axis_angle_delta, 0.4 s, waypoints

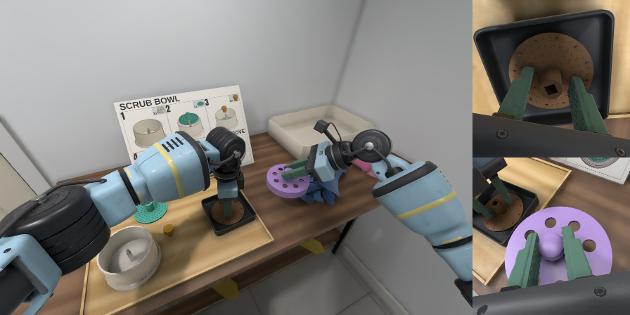R 625 -182 929, 36 70 -62, 89 -45 1, 24. L 590 -8 840, 0 1 -100, 100 3 0, 40. Base. Camera 209 -6 1302, 80 -6 -60, -7 -100 0

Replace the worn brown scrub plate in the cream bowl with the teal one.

right position: 0.0 0.0 0.0; gripper: 0.1
left position: 0.2 1.6 4.5; rotation: 0.17 -0.98 0.08 0.1
base: 0.0 0.0 0.0
